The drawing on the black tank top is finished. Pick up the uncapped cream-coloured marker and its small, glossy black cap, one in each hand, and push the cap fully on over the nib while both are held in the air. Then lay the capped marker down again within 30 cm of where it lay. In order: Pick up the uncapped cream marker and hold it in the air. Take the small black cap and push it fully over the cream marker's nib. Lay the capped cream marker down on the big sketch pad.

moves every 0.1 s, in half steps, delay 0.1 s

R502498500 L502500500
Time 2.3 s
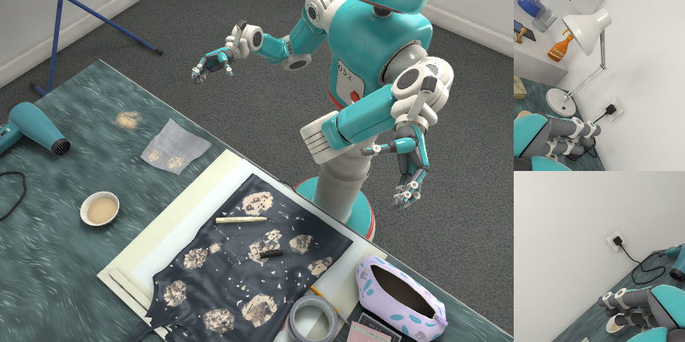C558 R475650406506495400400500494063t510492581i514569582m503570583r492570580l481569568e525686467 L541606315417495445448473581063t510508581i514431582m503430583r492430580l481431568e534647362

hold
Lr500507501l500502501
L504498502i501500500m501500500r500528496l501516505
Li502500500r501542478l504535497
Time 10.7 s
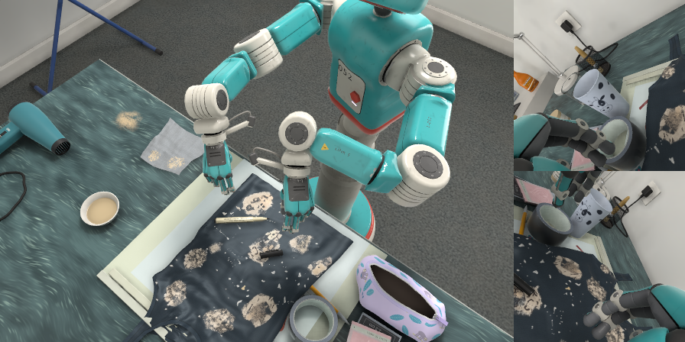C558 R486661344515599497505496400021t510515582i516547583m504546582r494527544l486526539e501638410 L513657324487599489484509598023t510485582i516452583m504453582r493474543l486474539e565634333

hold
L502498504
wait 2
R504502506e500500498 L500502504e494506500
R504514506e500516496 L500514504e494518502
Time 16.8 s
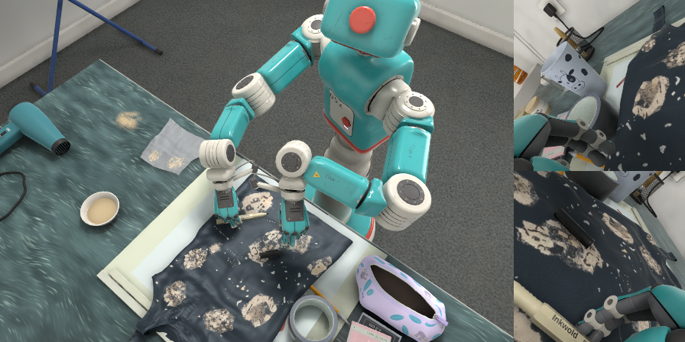C558 R488698342515599496506495400006t509521582i517536583m506538583r494526540l486526536e498670411 L513677324488599489484509598023t510485582i516452583m504453582r493474543l486474539e564653331

Rt503521491i496490496m497489495r500500498l500500498
hold
hold
R502496506
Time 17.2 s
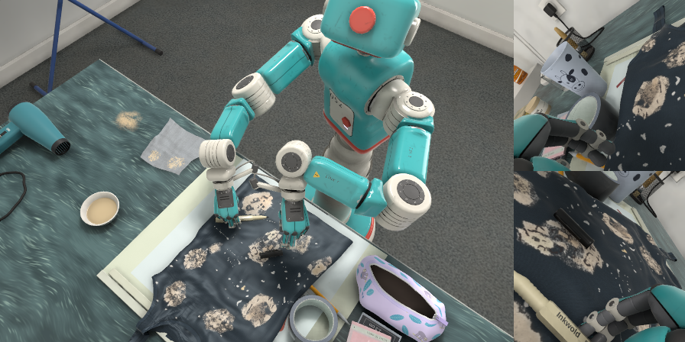C558 R488698342515599496506495400007t509521582i515538583m502537583r494526538l486526534e498670411 L513677324488599489484509598023t510485582i516452583m504453582r493474543l486474539e564653331

R502492506
R500484506498502500500
R501476510494504500500 L500502502500500502500
R499470516488506501500 L500512502500498502500e498500500
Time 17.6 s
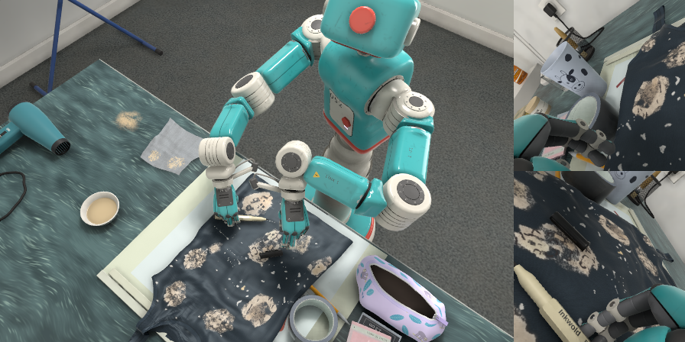C558 R487696343514599495505494400007t510521582i514538583m502537583r494526538l486526534e498670412 L513678324488599489484509598023t510485582i516452583m504453582r493474543l486474539e564653331

R498464522480510504500e473512540 L498524502e496496502
R496460526474514504500 L494540502500496500500e490498503
R496460530470516502500 L492550501e490498503
R494462531468516502500 L492550501498496500500
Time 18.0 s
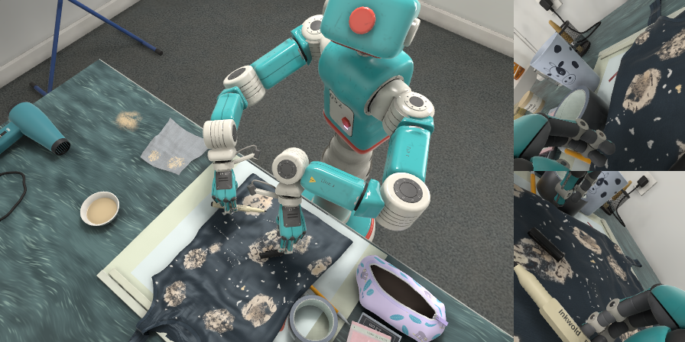C558 R487688346511597479497479402007t510521582i514538583m502537583r494526538l486526534e492672420 L512684324488599489482508598023t510485582i516452583m504453582r493474543l486474539e564653331

R494460531468516502500 L492542501
R496464528472516502500 L494532500
R498470524476514504500 L496518500
R499478518484508503500 L498508502
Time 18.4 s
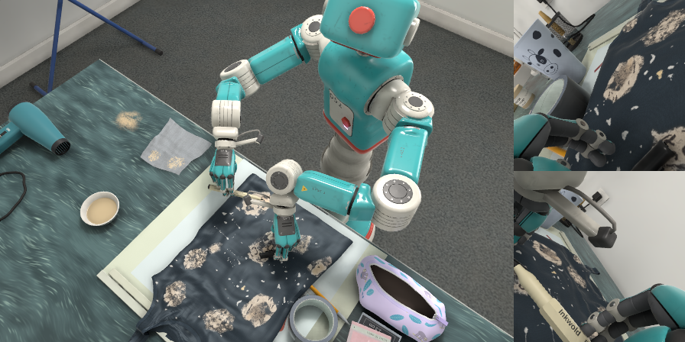C558 R485680352505590457487458410007t510521582i514538583m502537583r494526538l486526534e489677431 L510693323488599488481509598023t510485582i516452583m504453582r493474543l486474539e562655332

R501488510490504501500
R500494504
L502498502
hold
hold
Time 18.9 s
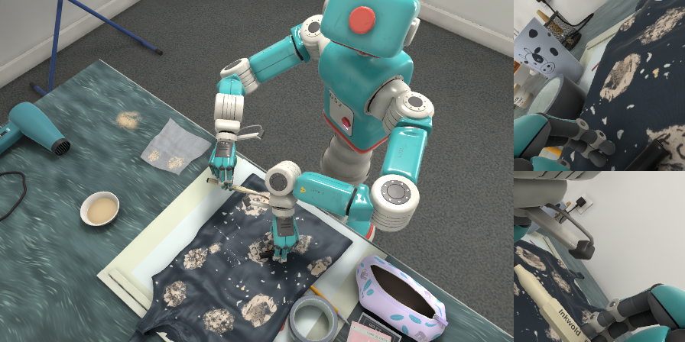C558 R485678353503587451484452413007t510521582i514538583m502537583r494526538l486526534e489678434 L510694323488599489481509598023t510485582i516452583m504453582r493474543l486474539e562656332

hold
R502498504
R504498506
hold
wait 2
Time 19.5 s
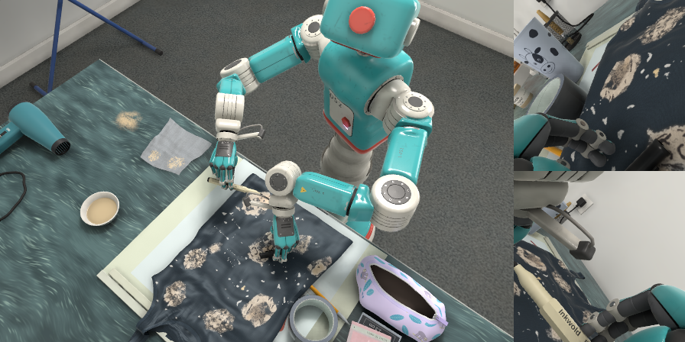C558 R485678353503587451485452413007t510521582i514538583m502537583r494526538l486526534e489678434 L510694323488599489481509598023t510485582i516452583m504453582r493474543l486474539e562656332

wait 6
L500502502500502502500
L498508500
L498516500502502500500
L498518500502504500500
L500514502500502500500
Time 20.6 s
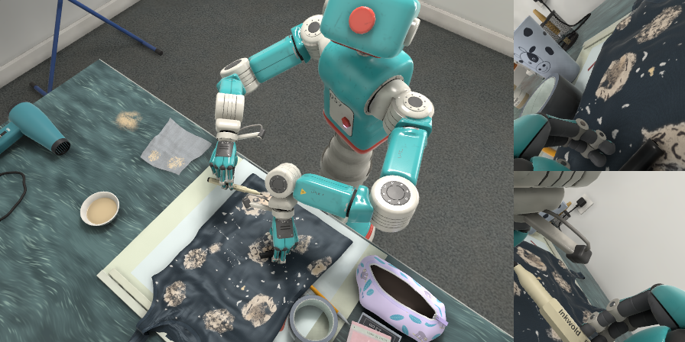C558 R485678353503587451485452413007t510521582i514538583m502537583r494526538l486526534e489678434 L509696323487599490482508598023t510485582i516452583m504453582r493474543l486474539e562657332

L502508502
hold
L500500502
Lt500496500i500506500m500505500
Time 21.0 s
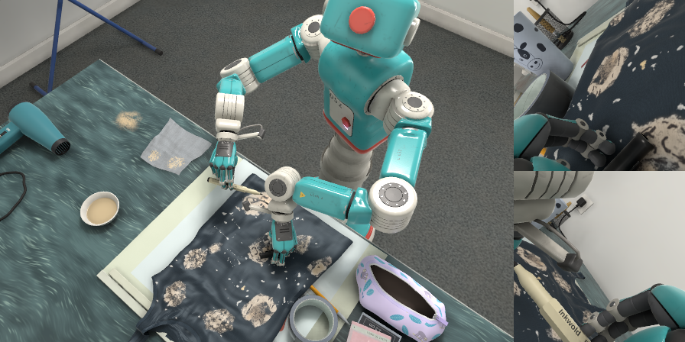C558 R485678353503587451485452413007t510521582i514538583m502537583r494526538l486526534e489678434 L509698323487599490483508598023t510486582i516452583m504453582r493474543l486474539e561658332

hold
Lt500496500i500506500m500505500
Lt500496500i500506500m500505500
Lt500496500i500506500m500505500
